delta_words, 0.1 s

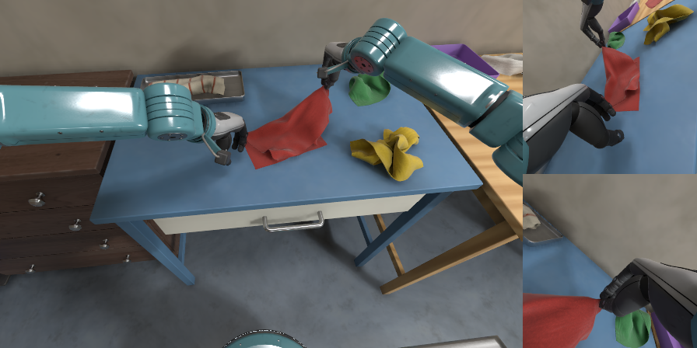R 169 376 569, -3 97 26, -9 -26 96, 0, tips 13 35 124, 21 47 124, 4 46 125. L -64 427 364, 2 100 3, -48 3 -88, 30, tips 15 -24 124, 21 -69 125, 4 -69 125. Base. Head -6 54. Camera 1263, 0 81 58, 100 0 0

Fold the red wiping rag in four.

R right 0 open 1t503515495i499491497m500497498 L right 13 down 4 away 7 ccw 8 open 1t500501500i500500500m500500500 B500500500
